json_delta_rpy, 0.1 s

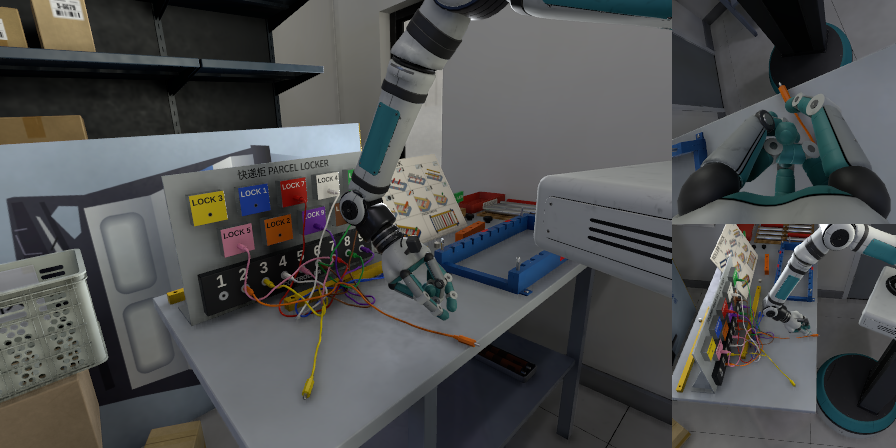R 376 189 54, -59 -40 -71, 58 40 -71, 25, tips 0 17 121, 15 -5 147, -15 -21 75, 13 -15 97, -15 -5 146. Base. Camera -130 504 386, 94 -23 -27, -26 -96 -7

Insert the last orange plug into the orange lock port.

{"arm": {"position": {"x": -8.9, "y": -4.7, "z": -10.0}, "rotation": {"roll": -0.5, "pitch": 0.9, "yaw": 0.0}, "grip": 0.20}}
